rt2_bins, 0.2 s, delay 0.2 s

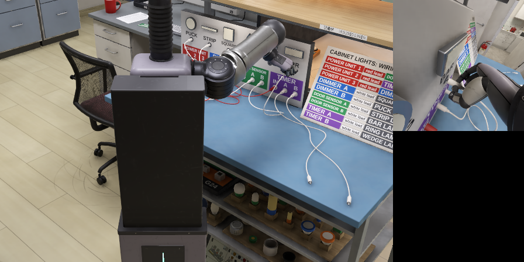R 551 -483 1002, 39 -36 -85, -67 -74 0, 2, tips 15 28 90, 15 47 92, 6 38 53, -8 37 47. Base. Camera -1185 -74 1796, 85 -2 -52, -2 -100 1

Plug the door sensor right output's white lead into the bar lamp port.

0 131 126 128 128 128 128 255 128 128 128 128 128 128 128 128 128 128 128 128 128 128 128
